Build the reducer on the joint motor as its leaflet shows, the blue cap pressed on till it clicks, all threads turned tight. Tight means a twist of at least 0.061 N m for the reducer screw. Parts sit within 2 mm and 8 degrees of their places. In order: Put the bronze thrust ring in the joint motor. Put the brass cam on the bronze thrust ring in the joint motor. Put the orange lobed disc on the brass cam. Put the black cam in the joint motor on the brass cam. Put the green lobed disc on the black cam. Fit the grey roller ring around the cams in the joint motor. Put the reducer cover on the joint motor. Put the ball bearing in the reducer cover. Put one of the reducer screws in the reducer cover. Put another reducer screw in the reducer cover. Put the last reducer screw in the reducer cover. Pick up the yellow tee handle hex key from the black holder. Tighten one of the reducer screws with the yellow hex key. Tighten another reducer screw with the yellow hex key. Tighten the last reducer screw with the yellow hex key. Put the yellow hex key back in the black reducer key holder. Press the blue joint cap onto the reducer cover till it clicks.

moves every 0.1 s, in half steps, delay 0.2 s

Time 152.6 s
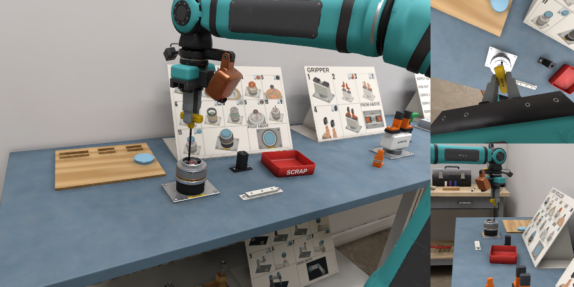C522 R491559427500600500545500590017

R502488499
R502484499500486500500
R501486497500450500500
R501492497500408500500
R501498498500378500500
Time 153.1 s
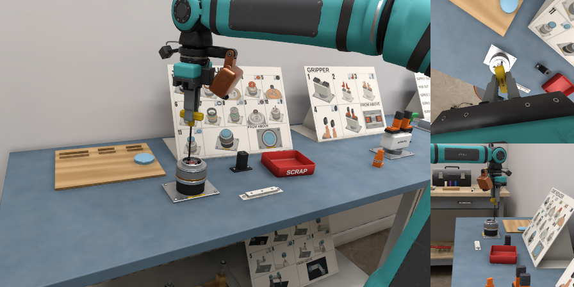C522 R491557427500600500532500595017

R502500498500366500500
R502500498500362500500
R501500496500360500500
R502500496500358500500
R502500497500358500500
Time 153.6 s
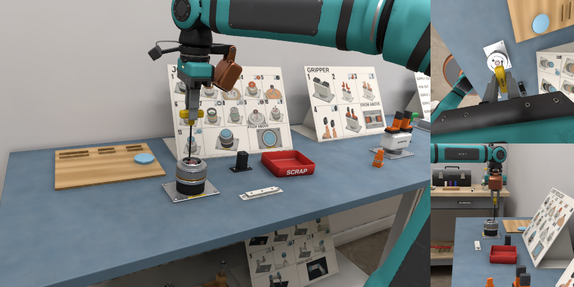C522 R491557427500600500446500584017

R503500497500360500500
R502500499501368502500
R502500499501406502500
R502498498500450502500
hold
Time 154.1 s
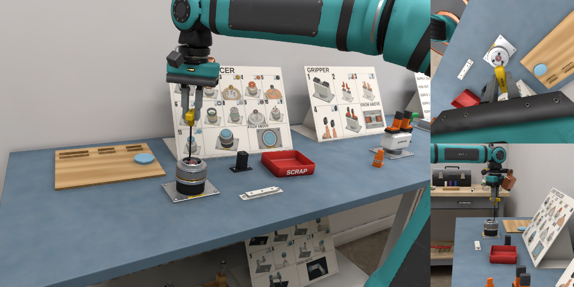C522 R491558426500600500400500499017

hold
R502498498500498500500
hold
hold
hold
hold
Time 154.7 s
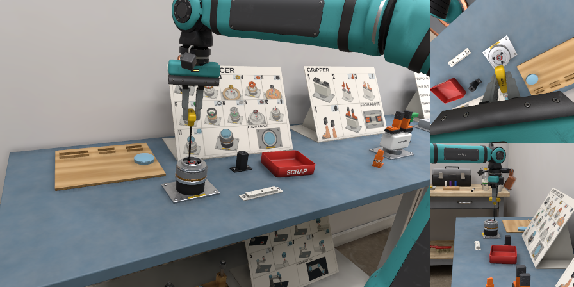C522 R491558426500600500401500485017

hold
R502500498
R502502498
R502504498
R500504498500504500500
R500502498500520500500
R502500498500538500500
R502500500500550500500
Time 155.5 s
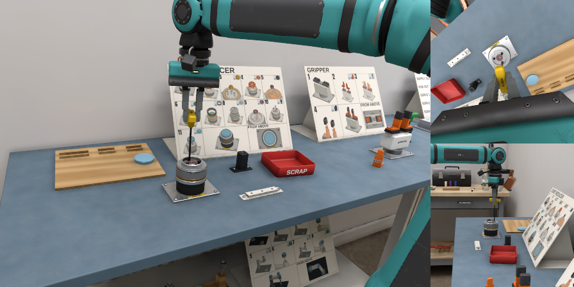C522 R491559426500600500401500487017

R502498500500550500500
R502498500500536498500
hold
hold
hold
